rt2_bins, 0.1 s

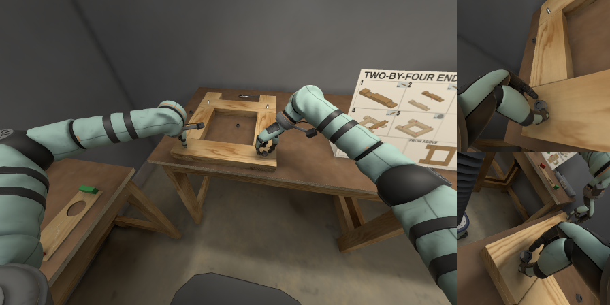R 561 -23 55, 0 1 -100, -34 94 1, 15, tips 13 20 105, 13 58 106, 5 36 62. L 563 289 54, 1 -2 -100, -82 -58 0, 15, tips 13 -20 105, 12 -59 105, 5 -36 62. Base. Camera 172 18 462, 66 15 -74, 19 -98 -3

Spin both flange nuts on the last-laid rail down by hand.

0 128 128 128 128 128 128 207 128 128 128 128 128 128 128 128 128 127 128 128 128 128 129 209 128 128 128 128 128 128 128 128 128 128 128 128
